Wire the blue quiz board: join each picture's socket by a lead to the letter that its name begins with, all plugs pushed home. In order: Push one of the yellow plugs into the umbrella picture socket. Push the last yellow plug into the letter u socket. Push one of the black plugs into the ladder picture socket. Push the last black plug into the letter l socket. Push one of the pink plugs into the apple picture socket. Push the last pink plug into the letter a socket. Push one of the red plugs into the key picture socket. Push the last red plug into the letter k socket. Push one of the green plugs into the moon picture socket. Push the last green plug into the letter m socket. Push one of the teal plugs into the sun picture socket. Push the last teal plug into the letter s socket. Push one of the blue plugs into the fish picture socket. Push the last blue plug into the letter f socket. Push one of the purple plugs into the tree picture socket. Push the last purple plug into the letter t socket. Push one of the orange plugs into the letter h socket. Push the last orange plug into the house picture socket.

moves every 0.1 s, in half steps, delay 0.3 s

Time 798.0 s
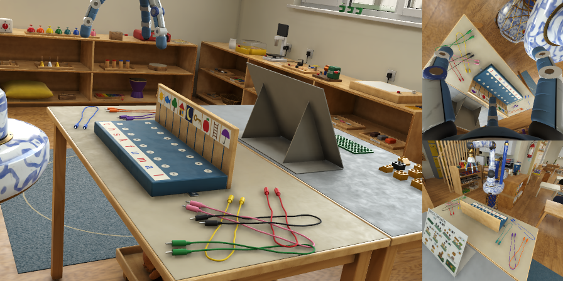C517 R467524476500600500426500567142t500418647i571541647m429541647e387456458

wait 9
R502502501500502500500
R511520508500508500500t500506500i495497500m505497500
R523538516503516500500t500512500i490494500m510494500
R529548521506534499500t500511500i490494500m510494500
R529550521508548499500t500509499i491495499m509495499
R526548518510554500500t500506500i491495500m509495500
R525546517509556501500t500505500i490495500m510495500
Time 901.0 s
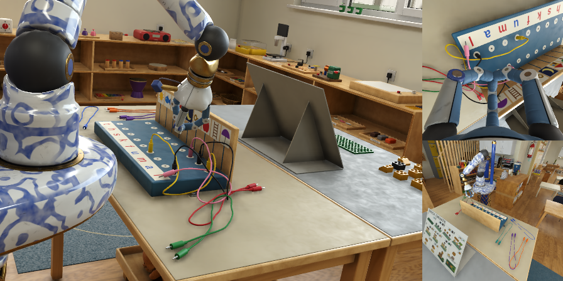C517 R492586537482590539534469589000t500492633i507504634m493503634e441477514

R494524488474550489500e431526525
R495524489476552488500e431534525
R495526487479548488500e436540526
R494530484484538489500
R494528484491526491500
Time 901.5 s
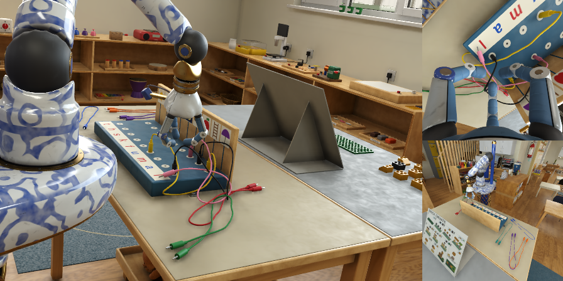C517 R491594532499598521567485573025t500479633i518510633m483510633e428482520

R497516490496514495500
R500504497
hold
hold
hold
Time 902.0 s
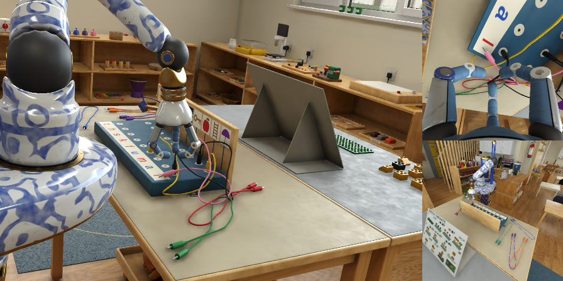C517 R490600528512599507585486551026t500479633i518510633m482510633e417490525

hold
hold
R490516500497502505500
R479532502495504511500
R476542503492504514500
R478544504491504516500e513538526
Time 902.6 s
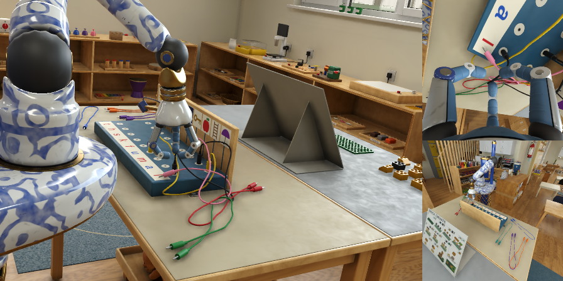C517 R490601528512599507585486550026t500479633i518511633m482510633e417490525

R483544503494504513500
R489542502497502508500
R496534499
R500522500500500500500t500504500i498499500m502498500
R500510500t500506500i496497500m504497500
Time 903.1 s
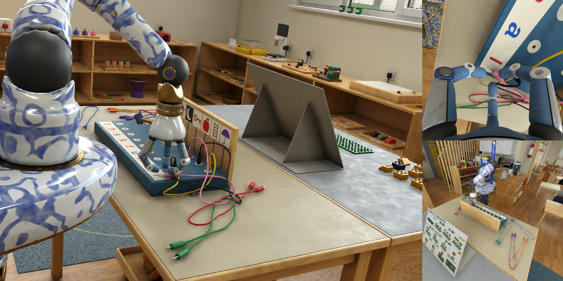C517 R484612528500600500588500547026t500479633i518510632m482510633e420498531

hold
Rt500504500i496498500m504498500
Rt500503500i496498500m504498500
Rt500503500i498499500m504498500
Rt500504500i501501500m499501500
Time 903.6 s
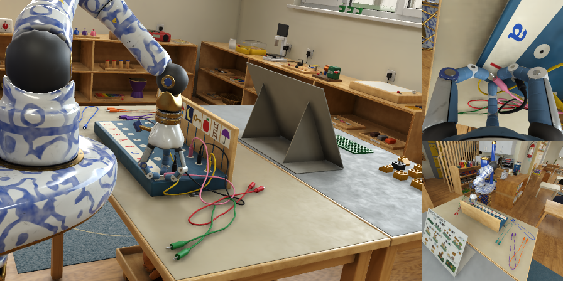C517 R484616528500600500588500547017t500484632i515508632m486508632e422501533

Rt500500499i498499499m502500499
Rt500501498i494497497m505498497
Rt500503497i490495494m509496495
hold
Rt500504498m508496495
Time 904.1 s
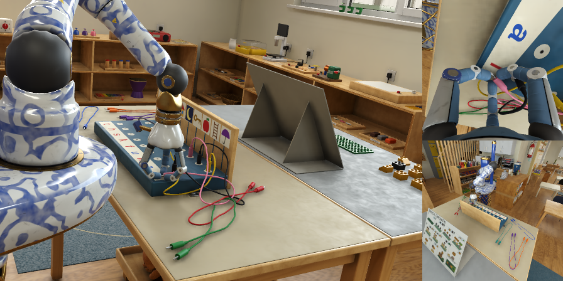C517 R484616528500600500588500547013t500488632i514508632m487507632e422501532

hold
hold
R501496498
R503484485499496502500m507499496
R506474467497490500500
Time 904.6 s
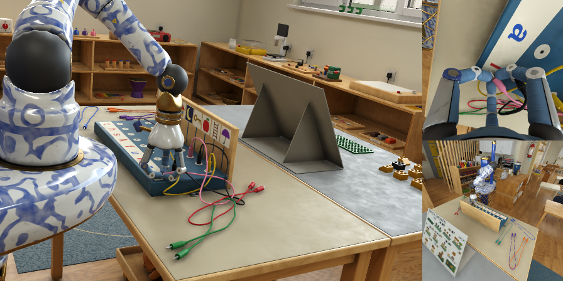C517 R484616528500600500588500547008t500490630i513506631m489503631e422501533

R510476441493476503500e513484492
R513484419488460506500e529490496
R517496409486450510500e546496500
R519512411488444511500e554508506
R516540425486446512500
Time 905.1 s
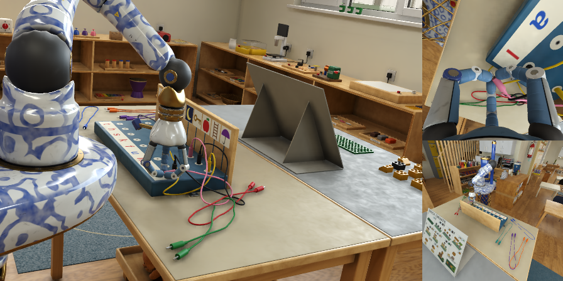C517 R485612519498600496581503559008t500490630i513506631m489503630e423498531

R511562446486452512500
R506562467491464509500
R505548482497480505500t500501499
R503524492499492502500t500498500i494498497m503501498
R501506498t500493502i500502500m497505501
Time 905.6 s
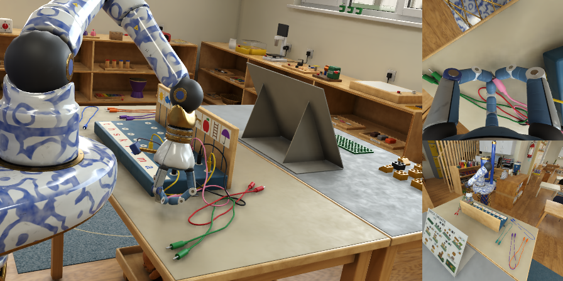C517 R489621499492598483543519588008t500490630i513506631m489503630e438502533

R498500499t500490503i504504501m493507502
Rt500490503i505505501m493507502
Ri506504502m494506502
Rt500498500i505504502m495505502
Ri505503502m496504502
